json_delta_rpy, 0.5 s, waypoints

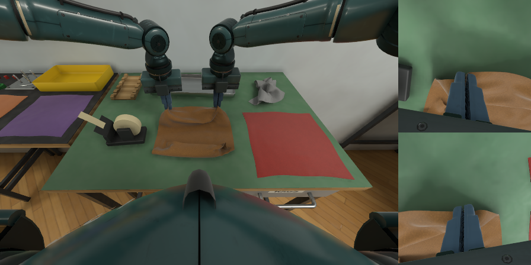R 514 -64 904, 4 -1 -100, 2 -100 1, 2. L 500 109 905, 6 0 -100, 12 -99 0, 2. Base. Head 0 50. Camera 106 0 1226, 64 0 -77, 0 -100 0

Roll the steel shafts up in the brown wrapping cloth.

{"right": {"position": {"x": -52.1, "y": -1.1, "z": 34.2}, "rotation": {"roll": 0.1, "pitch": -5.0, "yaw": 0.1}, "grip": 0.03}, "left": {"position": {"x": -52.9, "y": 0.6, "z": 33.7}, "rotation": {"roll": 0.0, "pitch": -5.0, "yaw": -0.1}, "grip": 0.04}, "base": {"forward": 0.1, "left": 0.3, "turn_left": 0.0}, "head": {"pan": 0.1, "tilt": 0.0}}
